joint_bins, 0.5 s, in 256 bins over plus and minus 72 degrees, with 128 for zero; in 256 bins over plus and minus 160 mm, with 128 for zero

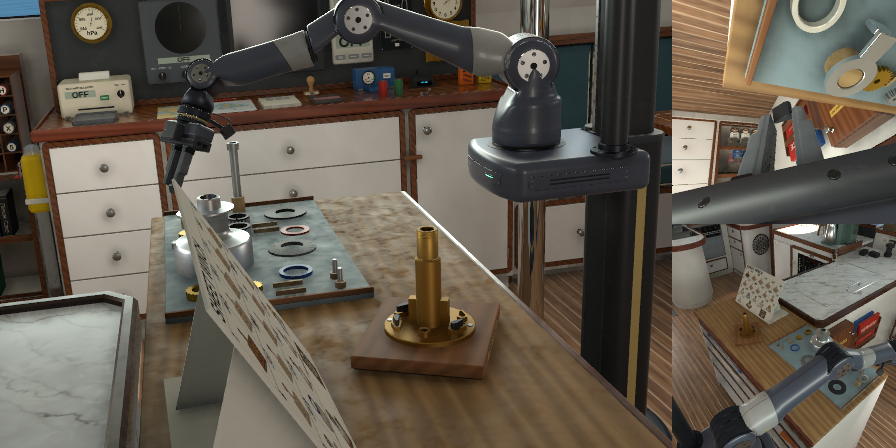R joints 10 77 26 25 58 124, 809 -51 949, 40 30 -87, -60 80 0, 19. Torso joints 581. Base. Camera 781 1667 1368, -17 -94 -30, -98 19 -6

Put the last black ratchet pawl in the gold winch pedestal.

128 128 128 128 127 128 29 128 126 168 128
